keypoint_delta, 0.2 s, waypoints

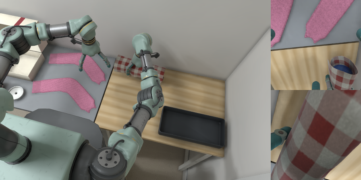R 61 938 644, 0 100 0, -28 1 -96, 107, tips 0 -52 147, 55 35 146, -56 36 146. L -182 846 637, 0 100 0, -18 0 98, 142, tips 0 82 146, 71 -41 146, -71 -41 146. Base. Camera 1010, 3 87 48, 100 -4 0

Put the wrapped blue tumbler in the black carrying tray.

R520470460496500485504500515t500507499i501497501m501496501 L500500500t500500500i500500500m501500500 B500500500
